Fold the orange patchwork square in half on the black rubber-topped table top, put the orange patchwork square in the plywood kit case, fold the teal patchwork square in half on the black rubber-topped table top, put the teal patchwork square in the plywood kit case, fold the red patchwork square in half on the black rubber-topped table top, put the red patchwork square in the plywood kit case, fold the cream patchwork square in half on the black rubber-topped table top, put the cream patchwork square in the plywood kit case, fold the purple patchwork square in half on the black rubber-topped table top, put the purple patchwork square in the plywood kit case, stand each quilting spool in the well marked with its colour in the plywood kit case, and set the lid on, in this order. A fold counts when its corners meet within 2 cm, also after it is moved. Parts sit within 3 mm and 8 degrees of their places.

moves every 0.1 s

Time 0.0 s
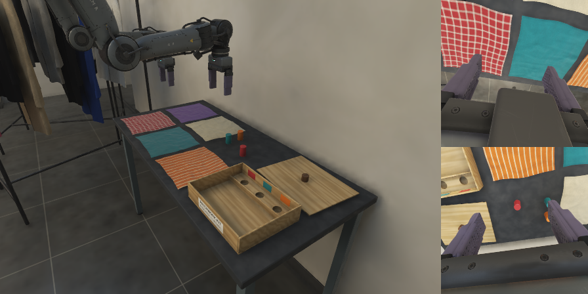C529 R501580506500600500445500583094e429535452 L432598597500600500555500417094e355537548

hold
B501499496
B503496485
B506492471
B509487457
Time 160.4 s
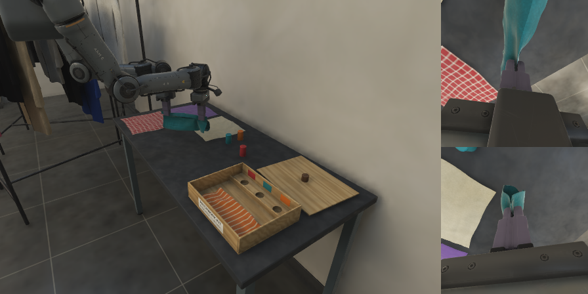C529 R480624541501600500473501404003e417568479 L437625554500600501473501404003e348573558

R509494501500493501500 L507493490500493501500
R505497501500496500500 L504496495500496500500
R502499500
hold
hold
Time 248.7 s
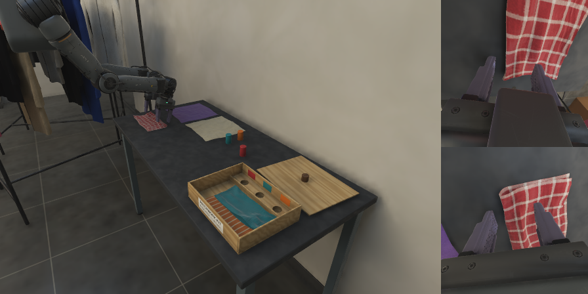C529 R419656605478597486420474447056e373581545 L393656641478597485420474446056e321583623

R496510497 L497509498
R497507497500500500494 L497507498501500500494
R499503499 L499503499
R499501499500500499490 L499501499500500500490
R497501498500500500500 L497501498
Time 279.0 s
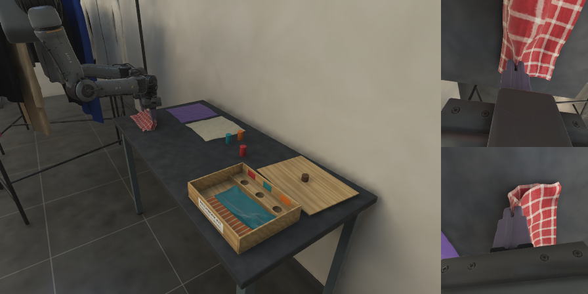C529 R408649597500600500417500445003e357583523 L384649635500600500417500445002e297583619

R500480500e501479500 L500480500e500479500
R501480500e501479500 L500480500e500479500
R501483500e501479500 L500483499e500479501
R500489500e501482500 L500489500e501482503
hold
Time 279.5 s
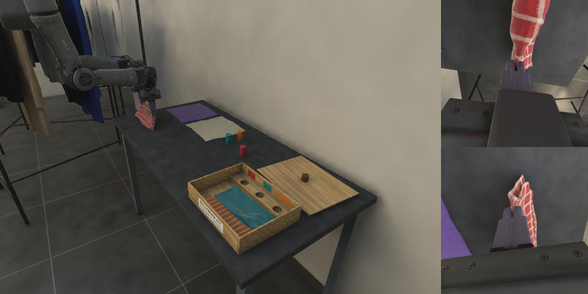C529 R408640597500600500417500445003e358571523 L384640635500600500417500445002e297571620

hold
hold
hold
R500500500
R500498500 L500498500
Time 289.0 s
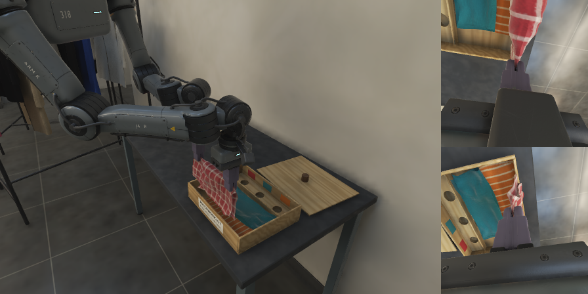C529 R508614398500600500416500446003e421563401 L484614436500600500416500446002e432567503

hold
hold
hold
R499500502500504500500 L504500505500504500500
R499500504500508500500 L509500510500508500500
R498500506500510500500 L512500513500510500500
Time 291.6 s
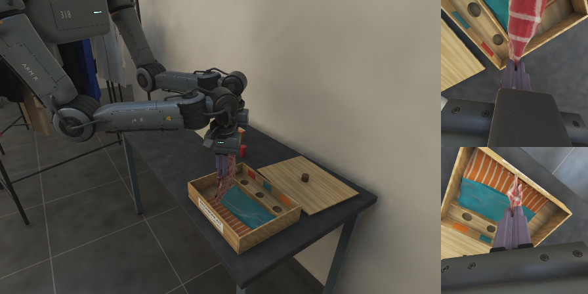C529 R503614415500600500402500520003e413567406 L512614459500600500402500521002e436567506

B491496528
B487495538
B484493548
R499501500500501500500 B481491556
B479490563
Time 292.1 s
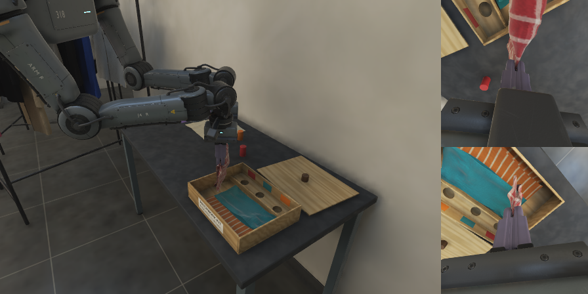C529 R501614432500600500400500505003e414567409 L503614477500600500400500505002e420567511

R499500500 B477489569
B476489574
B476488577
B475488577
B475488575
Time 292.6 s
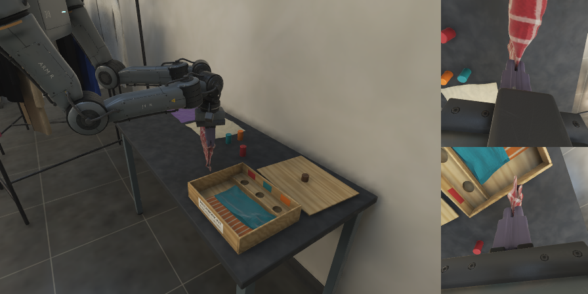C529 R491614462500600500403500477003e414567415 L481614506501600500403501477002e391567515

B476488573
B478489569
B480490563
B482491556
B484493547
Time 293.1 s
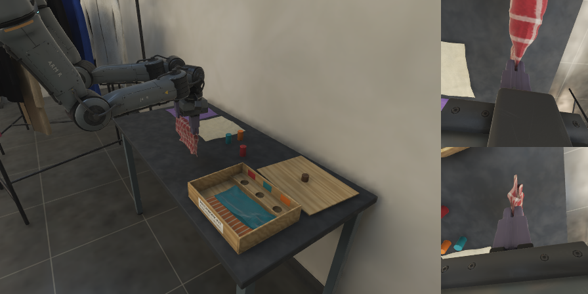C529 R475615485500600500412500453003e413567420 L454615525500600500412500453002e365567511

B488495537
B492496527
B495498516
hold
hold
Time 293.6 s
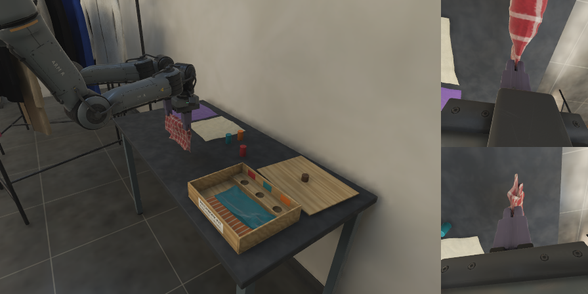C529 R468615492500600500416500445003e412567422 L444615530500600500416500445002e357567509

hold
hold
hold
hold
R500503500 L500503500
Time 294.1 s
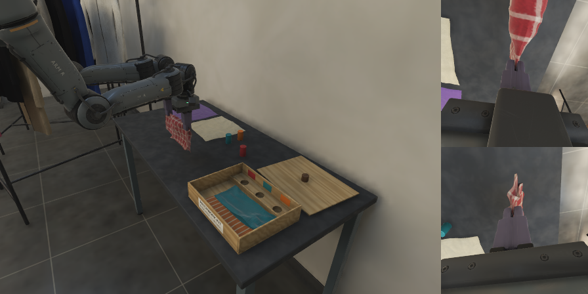C529 R468615492500600500416500445003e412567422 L444615530500600500416500445002e357567509

R500510500e500509500 L500510500e500509500
R500518500e500518500 L500518500e500518500
R500523499e500522500 L500523500e500522500
R500524500e500521499 L500524500e500521499
R500522500e500520499 L500522500e500520500
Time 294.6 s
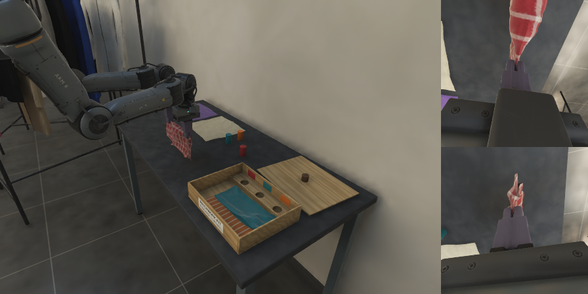C529 R468625492500600500416500445003e412575422 L444625530500600500416500445002e357575508

R500517500e500520500 L500517500e500520501
R500510500e500517501 L500510500e500517502
hold
hold
hold
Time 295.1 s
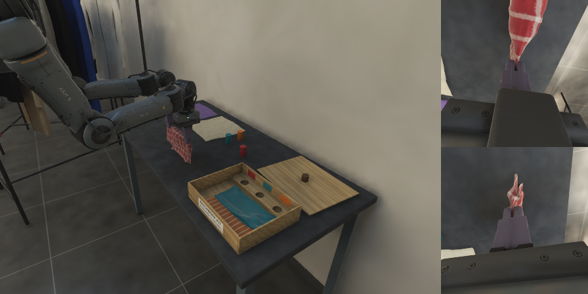C529 R468629492500600500416500445003e412582422 L444629530500600500416501445002e357582509

hold
hold
hold
R498507498502500497500 L497506498502500497500
R495513496504500493500 L494513496504500494500
R492516494505499492500 L491517494505499493500
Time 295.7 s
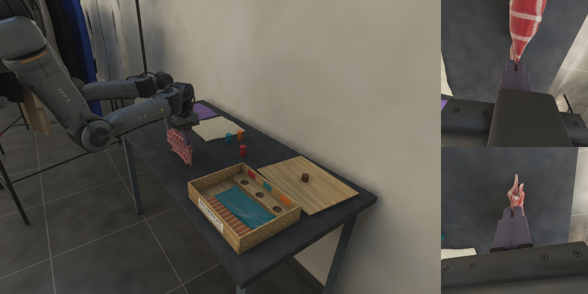C529 R468632491505600503416506446003e410583418 L443632529505600503416506445002e353583508

R492515495505499492500 L491516495505499492500
R492515495506500491500 L491515495506500490500
R489515493507500490500 L489515493507500489500
R486516491507500489500 L486516491507500489500
R487515492508500488500 L487515491507500489500
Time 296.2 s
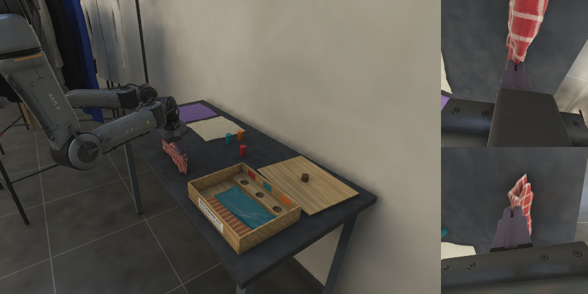C529 R462641488523596515420527447003e410586398 L437641525523596515420527447002e336587506

R488514492508500488500 L488514491508500488500
R486514491508499489500 L487514491508500488500
R485515491508499489500 L485515491507500489500
R485514491507500489500 L486514491507500489500
R487513491507500490500 L487512491507500489500
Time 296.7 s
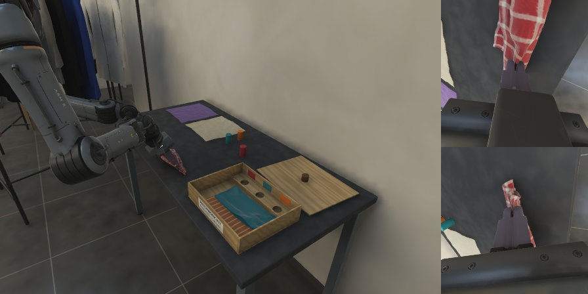C529 R454648483543586528429552452003e423581380 L429649520543586528428551452002e319588508

R487513491506500492500 L487512492506500491500
R486513491505500492500 L486513491506500492500
R487512492505500492500 L487512492506500492500
R489510492505500493500 L488510493504500493500
R490508493503500495500 L489508493503500495500
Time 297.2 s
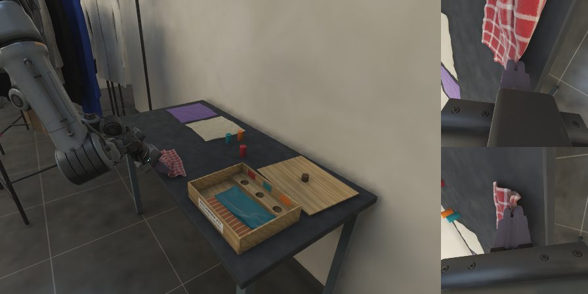C529 R447655478555575537438566459003e426580379 L422655515555575537438566459002e310587507

R490508493502500496500 L490508493503500496500
R490507494502500496500 L491508494502500497500
R492505495 L492506495501500498500
R494503497 L494503496
R496503497 L496502497
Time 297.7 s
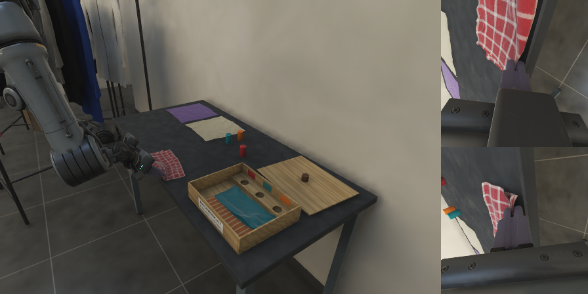C529 R443658475559571539441571461003e423581379 L418658512559571539441571461002e307586505

R496503497 L497502497
hold
hold
hold
hold
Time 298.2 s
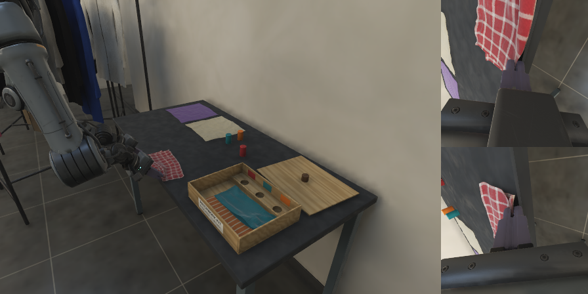C529 R441659474559571539441571461003e422581379 L417659512559571539441571461002e306586505

hold
R498501499 L498501499
R497502498 L497502498
R497502498 L496503498
R498502498501500500517 L497502499500500500518
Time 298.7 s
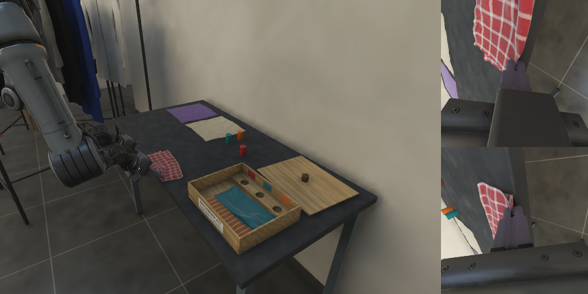C529 R440660474559571539441571461003e421581379 L415660511559571539441571461002e306586504

L499501500
hold
hold
hold
hold
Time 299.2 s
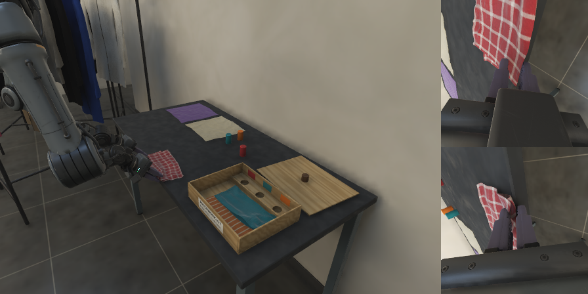C529 R440660473559571539441571461012e421581378 L415660511559571539441571461020e305586504

hold
hold
R500500500500500500520 L500500500500500500520
hold
hold
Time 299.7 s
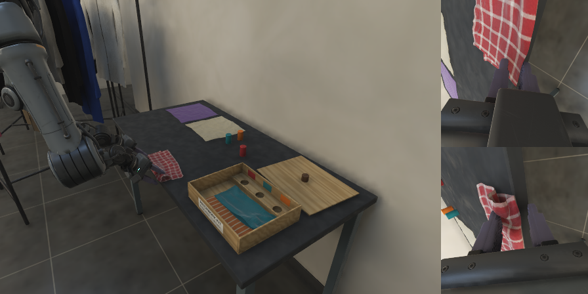C529 R440660473559571539441571461040e421581378 L415660511559571539441571461020e305586504

hold
hold
hold
R500500500500500500518 L500500500500500500518
hold
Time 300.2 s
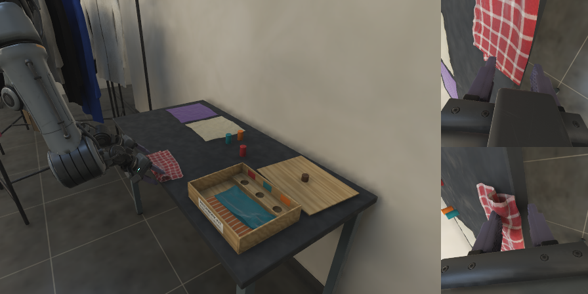C529 R440660473559571539441571461040e421581378 L415660511559571539441571461058e305586504

hold
hold
hold
hold
hold
hold
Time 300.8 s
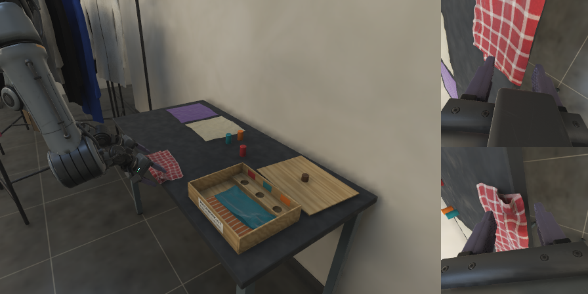C529 R440660473559571539441571461058e421581378 L415660511559571539441571461058e305586504

R496493498499500501500 L496493497499500501500
R493486496498500502500 L493486495498500503500
R491485494498500503500 L491485494498500503500
R492485495498500504496 L493485495498500503496
R498484499495500507500 L498484499496500507500
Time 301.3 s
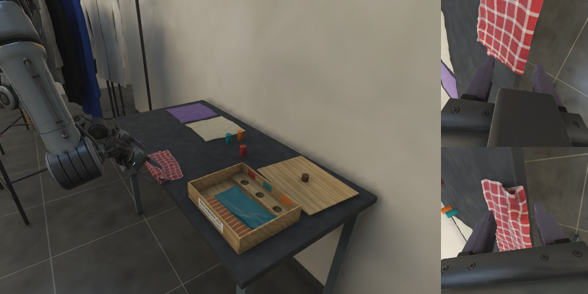C529 R436653471554576536437565458058e422580375 L412653508555576536437565458058e302585505

R504484503492500511492 L504483503493500512492
R507483506492500513500 L509482505492500513500
R507483506491500514482 L508484505491500513487
R508487507491500514500e472510500 L508489506491500514500
R512492509491500514490e458517514 L511493508491500515490
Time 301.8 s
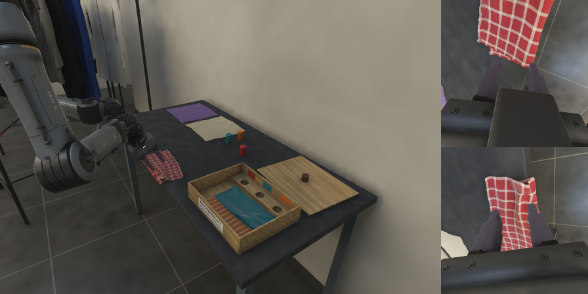C529 R440645475533592522424540450033e419581372 L416645511533592522423540450033e310587506

R516494508490500514500 L515494510490500515500
R516495507490500515492 L515495510490500515492
R513500507491500514500 L512499508491500514500
R512504507492500512491 L511503508492500512491
R514505507492500511500 L512505507492500511500
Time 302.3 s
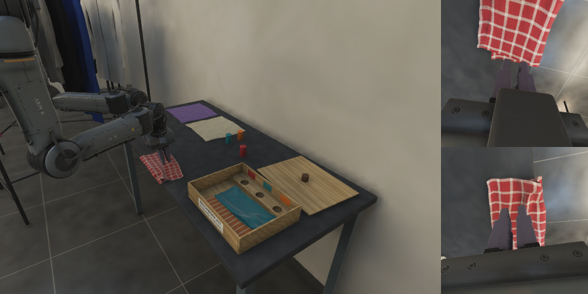C529 R448644478508600506417510445013e398588395 L423644516508600505417510445013e329588503

R513504508493500510500 L512505507493500511500
R507502506496500507500 L508503505496500507500
R502501502
R498501498499500500500
hold
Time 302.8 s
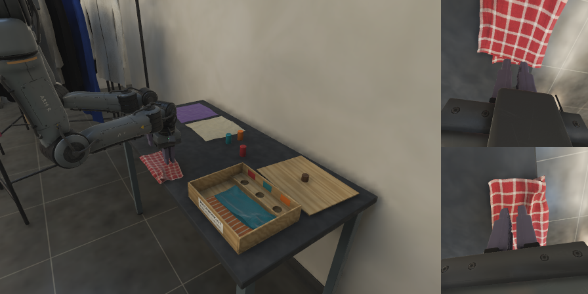C529 R450646480500600500417500445013e399587406 L426645517500600500416500445013e339587502

R502499501
hold
hold
R501506500 L502506499
R503513500 L506513499
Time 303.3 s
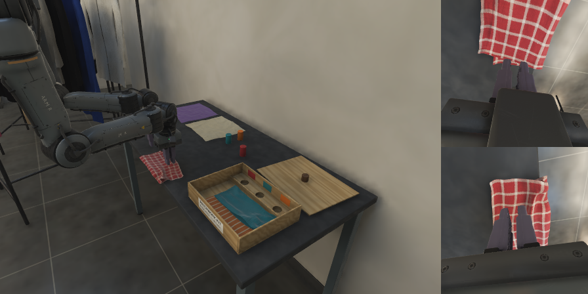C529 R451647480500600500417500445013e400587406 L426647518500600500417500445013e339587502

R504517500 L509517498
R504518500 L511517497
R503517500 L509516498
R503515500 L507515498
R502515500 L504516499
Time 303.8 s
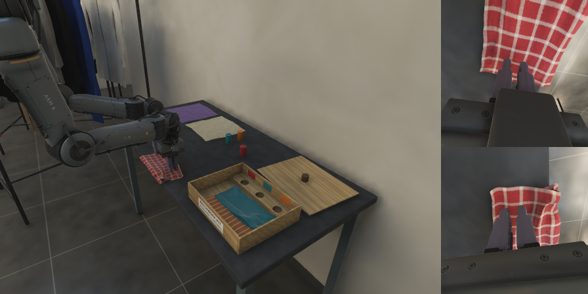C529 R453656481500600500417500445013e402587407 L431656516500600500416500445013e345586498

R501515500 L502515500
R500511500 L500511500
R499506500 L500506500
R500504500 L500504500
R500504500 L500503500
